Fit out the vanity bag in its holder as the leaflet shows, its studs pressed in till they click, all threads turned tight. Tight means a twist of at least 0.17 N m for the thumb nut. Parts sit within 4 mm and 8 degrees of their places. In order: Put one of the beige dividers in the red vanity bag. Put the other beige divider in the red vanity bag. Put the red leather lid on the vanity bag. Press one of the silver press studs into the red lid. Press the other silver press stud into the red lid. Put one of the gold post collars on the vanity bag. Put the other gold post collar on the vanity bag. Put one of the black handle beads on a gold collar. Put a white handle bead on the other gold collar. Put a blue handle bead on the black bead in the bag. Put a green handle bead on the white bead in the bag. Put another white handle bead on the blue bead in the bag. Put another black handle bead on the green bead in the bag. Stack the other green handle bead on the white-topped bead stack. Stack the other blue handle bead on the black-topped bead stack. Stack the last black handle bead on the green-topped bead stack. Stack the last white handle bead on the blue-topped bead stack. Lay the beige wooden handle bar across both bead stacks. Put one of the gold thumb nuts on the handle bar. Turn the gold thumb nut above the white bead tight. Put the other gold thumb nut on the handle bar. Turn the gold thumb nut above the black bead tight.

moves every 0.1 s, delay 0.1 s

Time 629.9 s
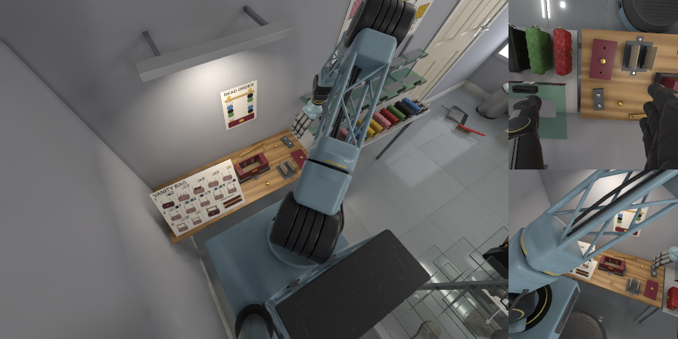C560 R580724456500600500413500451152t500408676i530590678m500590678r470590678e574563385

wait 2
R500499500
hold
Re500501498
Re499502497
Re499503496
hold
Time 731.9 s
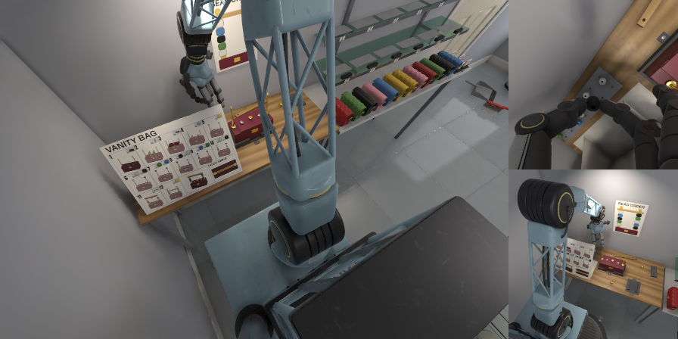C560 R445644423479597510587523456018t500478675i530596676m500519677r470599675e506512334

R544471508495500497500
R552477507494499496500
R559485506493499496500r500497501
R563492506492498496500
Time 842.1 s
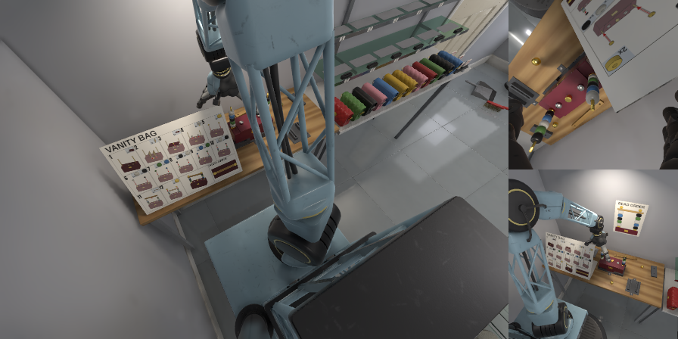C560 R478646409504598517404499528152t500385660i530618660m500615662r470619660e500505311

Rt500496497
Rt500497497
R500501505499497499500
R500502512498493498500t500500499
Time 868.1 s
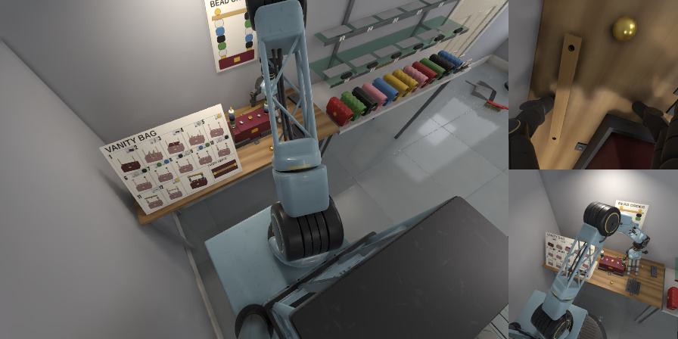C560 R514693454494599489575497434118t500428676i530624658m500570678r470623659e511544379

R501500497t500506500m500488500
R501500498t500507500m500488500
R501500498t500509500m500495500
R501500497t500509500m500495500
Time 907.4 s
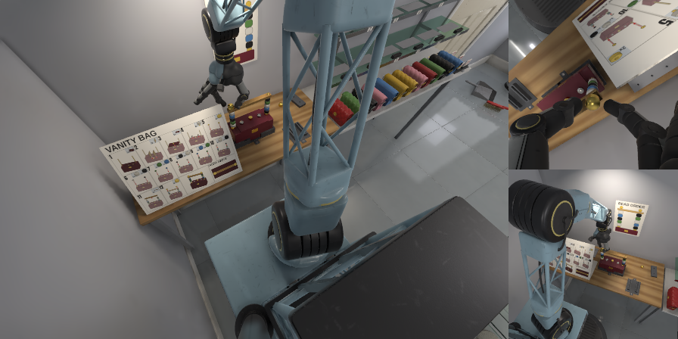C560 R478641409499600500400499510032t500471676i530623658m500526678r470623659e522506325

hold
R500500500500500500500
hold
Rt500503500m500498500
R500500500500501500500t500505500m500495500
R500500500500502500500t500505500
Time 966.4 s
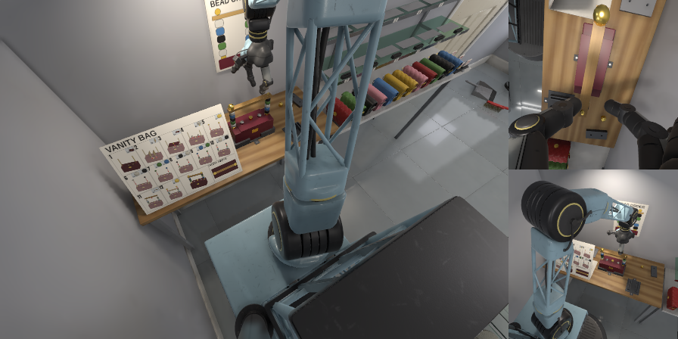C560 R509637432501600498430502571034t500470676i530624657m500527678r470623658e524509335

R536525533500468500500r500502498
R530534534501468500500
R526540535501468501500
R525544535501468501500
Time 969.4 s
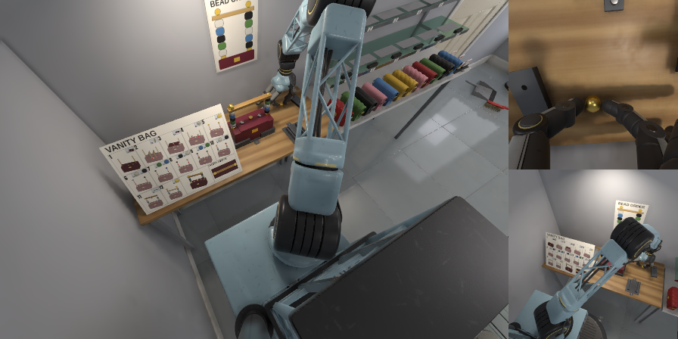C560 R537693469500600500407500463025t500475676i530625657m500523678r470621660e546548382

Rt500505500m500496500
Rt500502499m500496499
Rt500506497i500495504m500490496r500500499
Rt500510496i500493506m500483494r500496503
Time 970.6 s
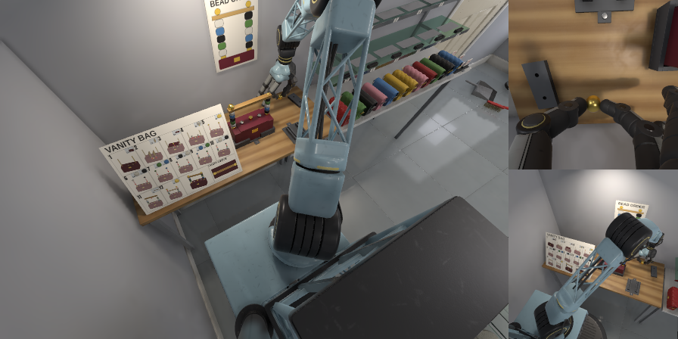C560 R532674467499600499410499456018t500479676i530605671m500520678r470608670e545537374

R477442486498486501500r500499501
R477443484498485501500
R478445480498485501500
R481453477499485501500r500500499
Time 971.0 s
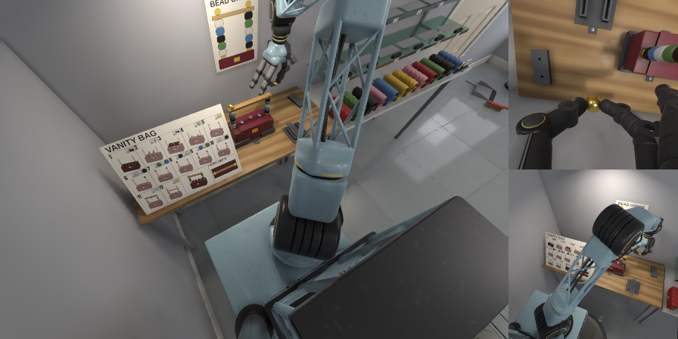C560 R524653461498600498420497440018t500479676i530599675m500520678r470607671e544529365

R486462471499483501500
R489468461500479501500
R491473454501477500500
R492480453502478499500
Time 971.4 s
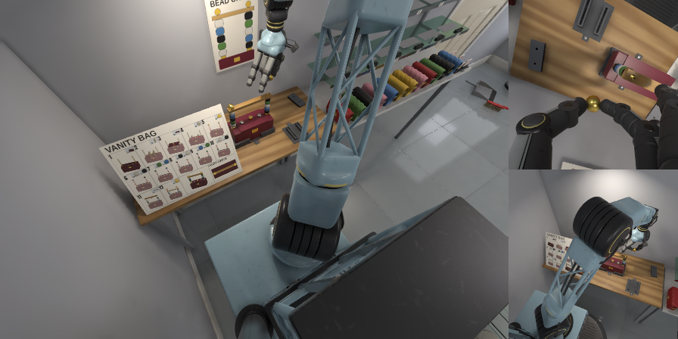C560 R518637447498600498439497421018t500479676i530599675m500520678r470602674e543518350

R494489459501480499500
R496498470500485500500
R498505480500490500500
R499511489500495500500
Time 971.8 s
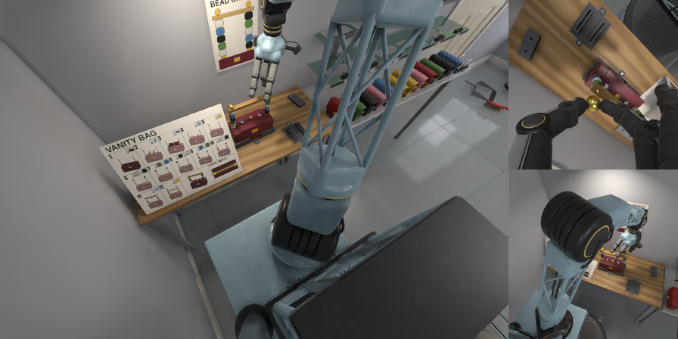C560 R516634431500600500463500407018t500479675i530599675m500520678r470602674e542509333

R499513495
R500509499
hold
hold
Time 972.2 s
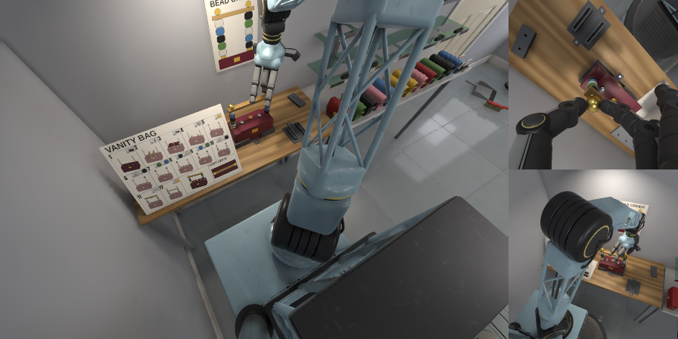C560 R516637430500600500464500407018t500479675i530599675m500520678r470602674e542509334

hold
R501503501
R501507501500499500500
R500508500
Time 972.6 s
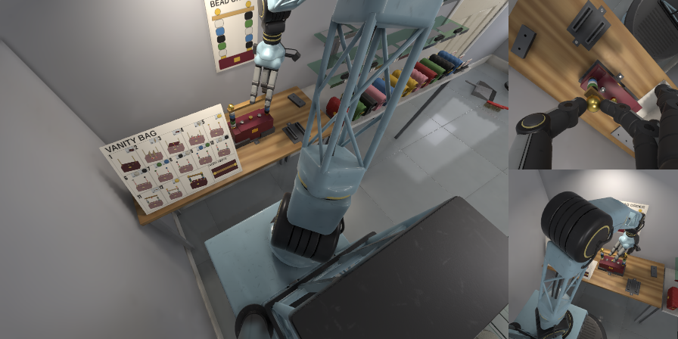C560 R516639430500600500465500406018t500479675i530599675m500520678r470602674e542510335

R500507500
R500505500
R500505500
hold
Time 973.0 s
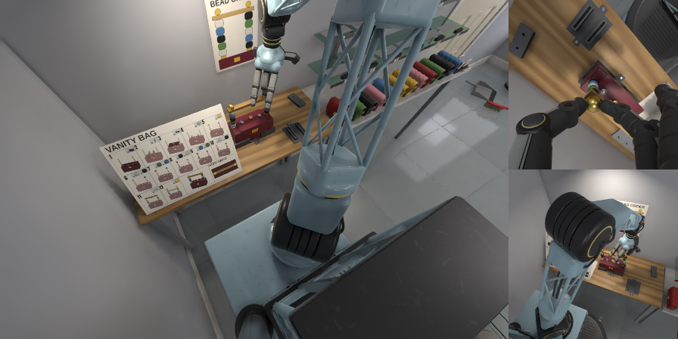C560 R516641430500600500465500406018t500479675i530599675m500520678r470602674e542510336

hold
R500500499
hold
R500500499500502500500t500514495i500501499m500481492
R499500499500512500500t500520492m500472487r500507496
R499500500500524500500t500521491m500471486
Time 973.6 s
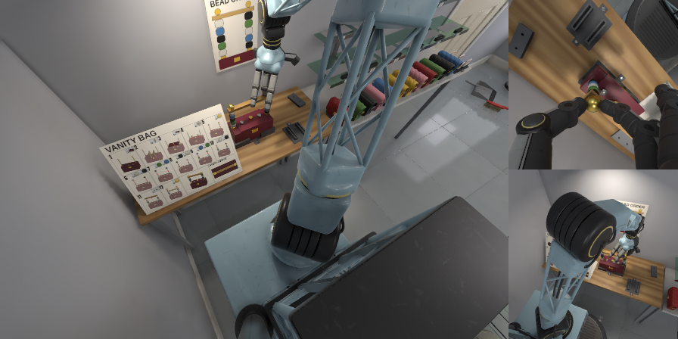C560 R516642430500600500462500407018t500478676i530599675m500519677r470602674e542510336

R499500500500535499500i500498500r500506496
R500500500500542499500i500497501
R500500500500545500500i500496501
R500500500501545500500
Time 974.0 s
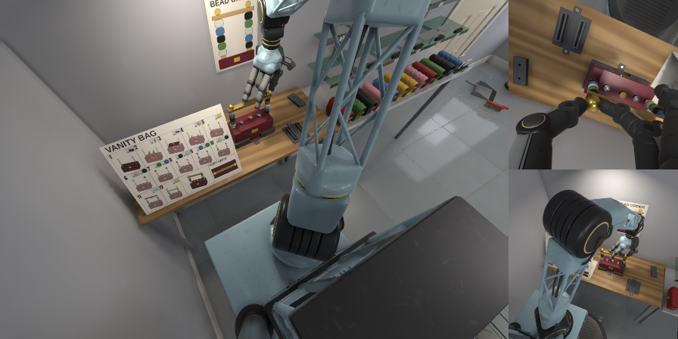C560 R516642430500600500426500433017t500479675i530597675m500519677r470605672e539510336

R500500500500545500500
R500500500500546500500
R500500500500546500500
R500500500500545499500
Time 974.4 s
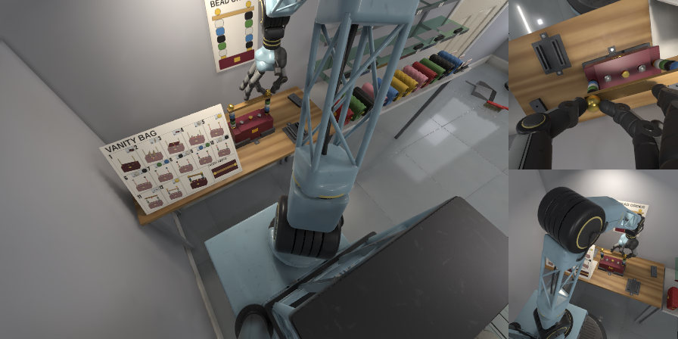C560 R516642430499600500400499501017t500479675i530595676m500519677r470604673e533509335

R500500501500545499500
R500500501500545500500
R500500500500545500500
R501500500500546500500
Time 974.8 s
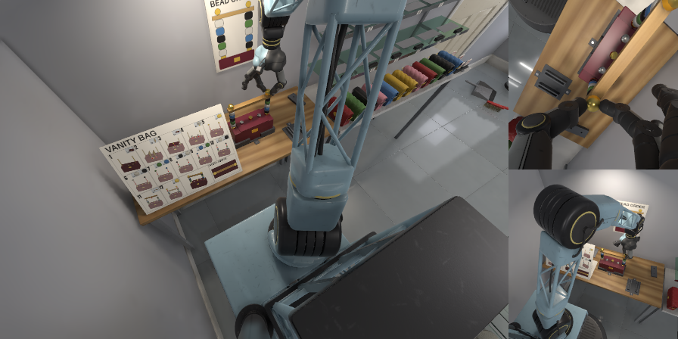C560 R516642430500600500417500556017t500479675i530595676m500519677r470604673e530509335

R501500500500546499500
R501500500500545499500
R500500500500545500500
R500500500500545500500
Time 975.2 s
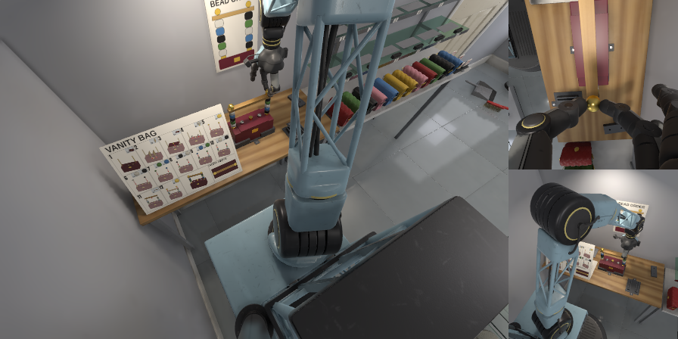C560 R516642430500600500477500597017t500479675i530595676m500519677r470604673e525509334

R501500500500546500500
R501500500500546499500
R501500500500546500500
R501500500500545500500
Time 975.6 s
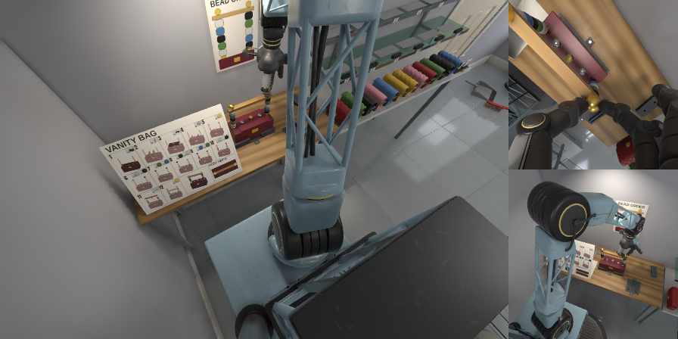C560 R516642430500600500535500594017t500479675i530595676m500519677r470604673e522509334

R501500499500545500500
R501500499500545499500
R501500499500546500500
R500500500500546500500e494500499
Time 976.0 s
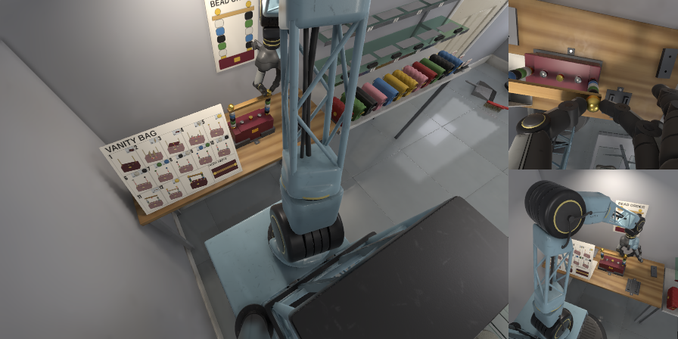C560 R516642430500600500589500545017t500479675i530595676m500519677r470604673e517509333

R500500500500545500500
R500500499500545500500
R500500499500546500500
R500500499500546499500
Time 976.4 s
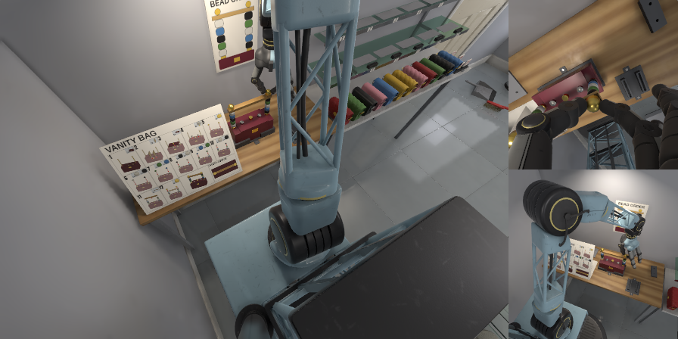C560 R516642430500600500598500480017t500479675i530595676m500519677r470604673e514510333

R500500499500545499500
R500500499500545500500
R500500499500544500500
R500500500500531500500
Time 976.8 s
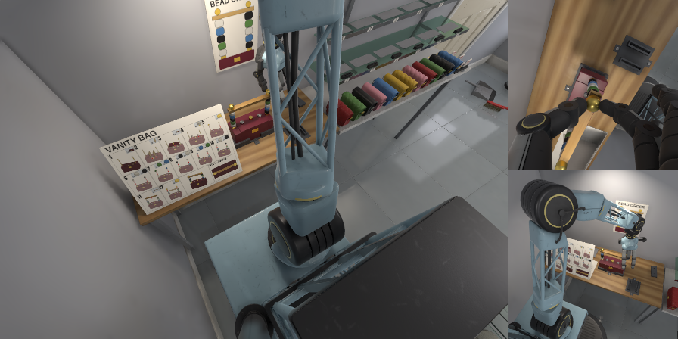C560 R516642430500600500564500423017t500479675i530595676m500519677r470604673e509510333

R499500500
R500500500500502500500
R500500499
R500500499500500500500t500518493i500499501m500475490r500504498
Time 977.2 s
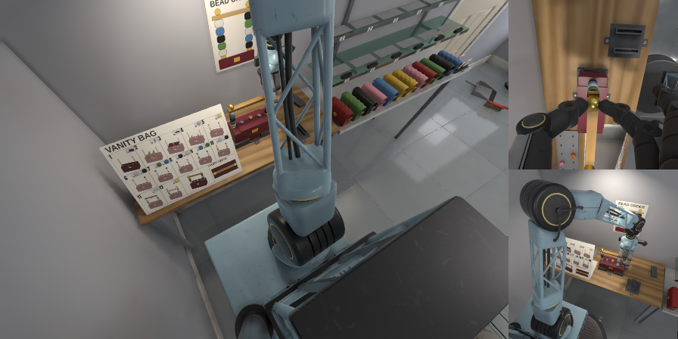C560 R516642430500600500548500412017t500479675i530595676m500519677r470604673e508511333

R500500499500498500500t500508497i500500501m500489496r500502499
R500499500500494500500t500499500i500500499m500500501r500499500
R500499500500487500500i500500499m500501500r500498501
R500499500500480500500
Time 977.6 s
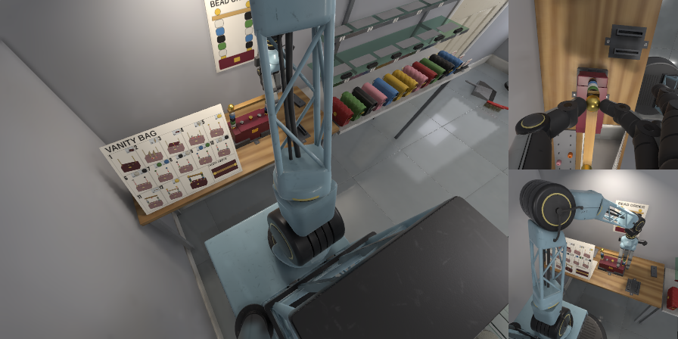C560 R516642430500600500553500415020t500477676i530594676m500520678r470604673e508511333

R500499499500470500500t500500499i500501500m500501499
R500499500500461500500t500498500i500504499m500502500r500503498
R500500500500455500500t500496500m500504500
R500500500500454500500t500496500m500503500
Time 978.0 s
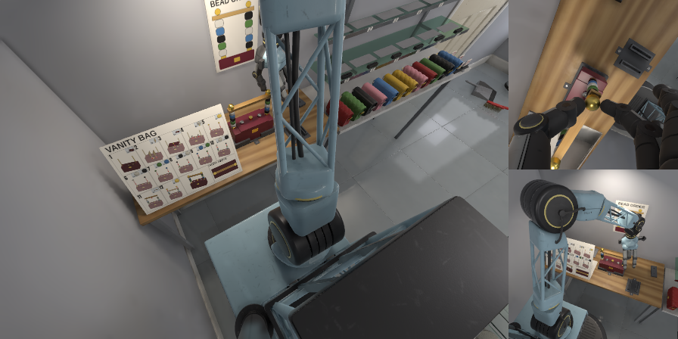C560 R516641430500600500586500449023t500475676i530597675m500521677r470605672e511510333

R500500500500454500500i500508496m500503500r500505497
R500499500500454501500i500515491r500512492
R500500500500454501500i500516490r500513490
R500500500500455500500i500515489m500501501r500509493
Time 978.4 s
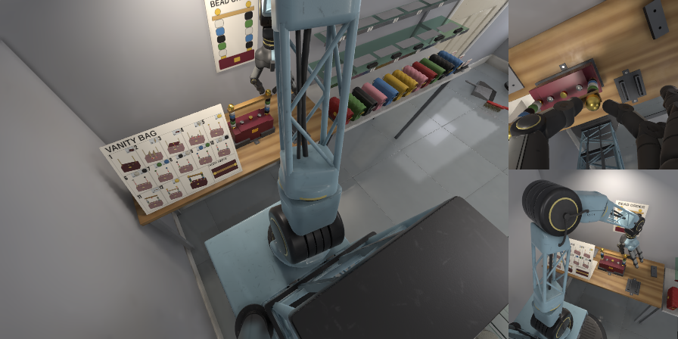C560 R516641430500600500597500523030t500472676i530611667m500525677r470616665e517509333

R500500500500455500500i500511492r500508493
R500500501500454500500i500508494r500506495
R500500501499454500500i500505496
R500500500499454500500i500504497
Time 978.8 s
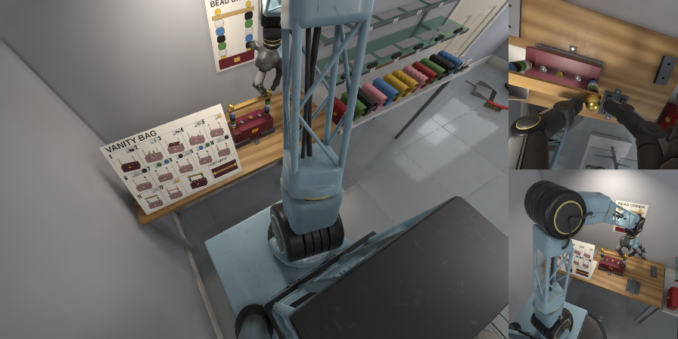C560 R516641430500600500562500578031t500472676i530622659m500526678r470624657e521509334

R499500500500455500500
R500500500500455500500
R500500500500455500500
R500500500500454501500
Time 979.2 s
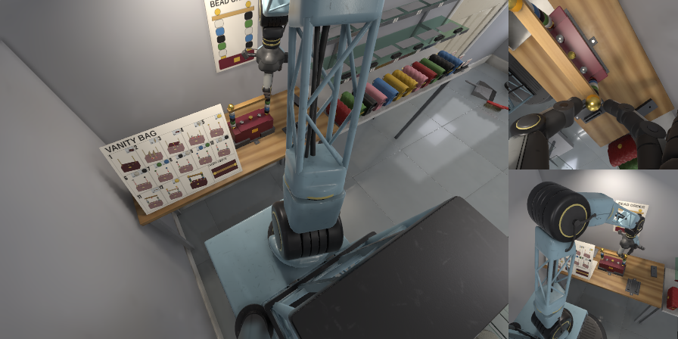C560 R516642430501600500501500600031t500472676i530625657m500526678r470625657e524509334

R500500499500454501500
R500500500500454500500
R499500500500455500500
R500500500500455500500
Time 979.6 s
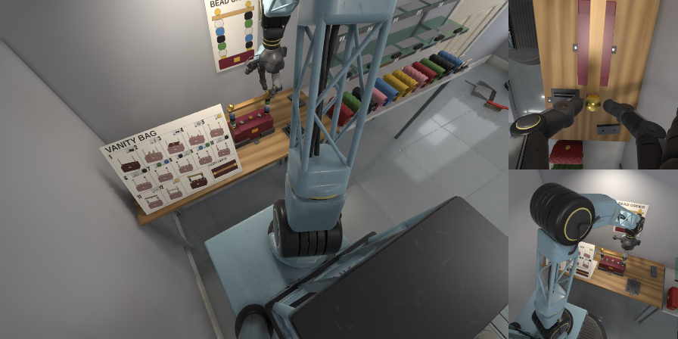C560 R516642430500600500444500583031t500472676i530625657m500526678r470625657e527509334

R500499499500455500500e512501502
R500500500500454500500
R500500500500454500500
R500500500500455500500
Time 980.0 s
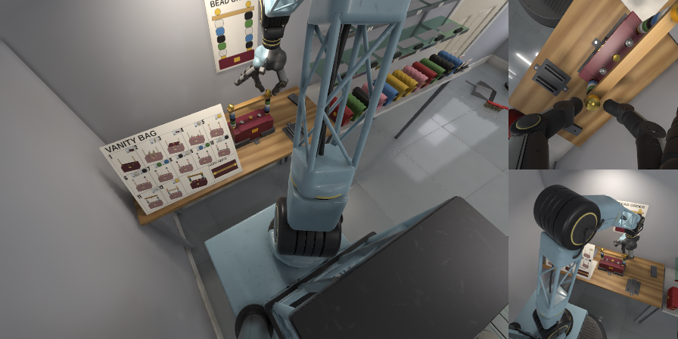C560 R516642430500600500405500531031t500472676i530625657m500526678r470625657e532509334

R500500499499455500500
R500500499499454500500
R500500500500454500500
R500500500500455500500
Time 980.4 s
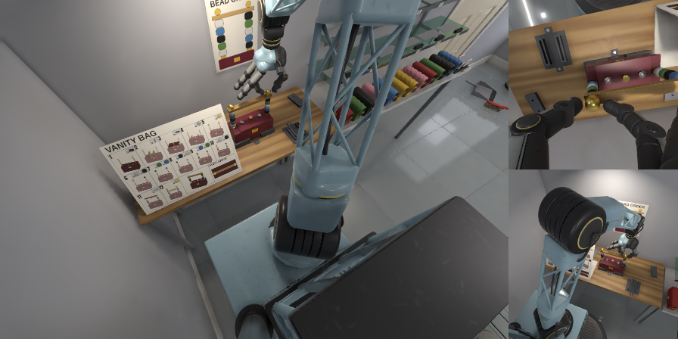C560 R515642430500600500410500457031t500472676i530625657m500526678r470625657e537509335

R501500500500455500500
R501500500500454500500
R500499499500454500500
R500500499500466500500
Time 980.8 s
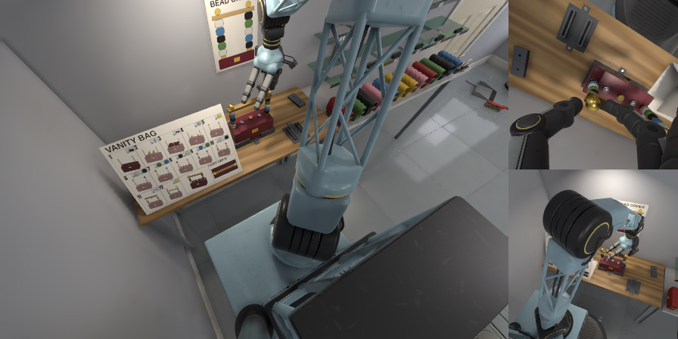C560 R516642430500600500449500414031t500472676i530625657m500526678r470625657e540510336

R500500500500484500500
hold
hold
Rm500499500
R500501500500502500500t500503500m500495500
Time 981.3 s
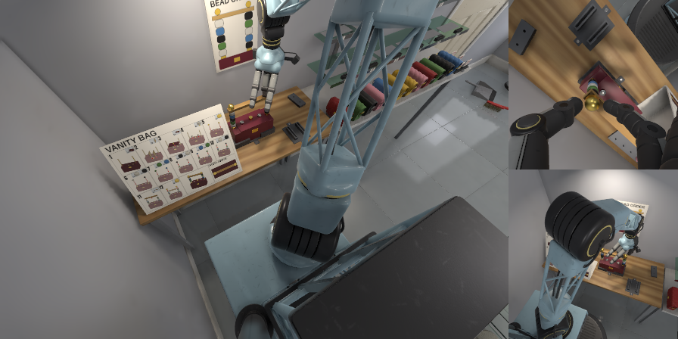C560 R516641430500600500469500405031t500472676i530625657m500526678r470624657e542510336

R500501500500503500500t500505500m500494500
R499501500500504500500m500494500
R500500500500505500500t500505500m500494500
R500500500500507500500t500499500m500494500
